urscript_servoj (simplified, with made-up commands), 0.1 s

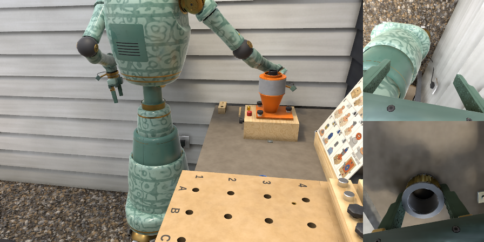R joints 23 36 -8 35 63 -73 -113, 362 -552 744, 1 1 -100, -97 -26 -1, 58. L joints -56 -10 16 128 39 -81 115, 44 266 816, 6 -10 -99, 91 40 1, 110. Torso joints 453. Base. Camera -1322 -885 1395, 81 44 -39, 46 -88 -4
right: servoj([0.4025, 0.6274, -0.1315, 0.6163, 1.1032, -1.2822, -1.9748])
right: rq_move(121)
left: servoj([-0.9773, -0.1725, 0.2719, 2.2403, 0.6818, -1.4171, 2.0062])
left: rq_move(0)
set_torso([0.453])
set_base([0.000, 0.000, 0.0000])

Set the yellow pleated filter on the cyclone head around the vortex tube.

right: servoj([0.2719, 0.6991, -0.0798, 0.9275, 1.1870, -1.4840, -1.7727])
right: rq_move(144)
left: servoj([-0.9777, -0.1720, 0.2722, 2.2401, 0.6826, -1.4162, 2.0056])
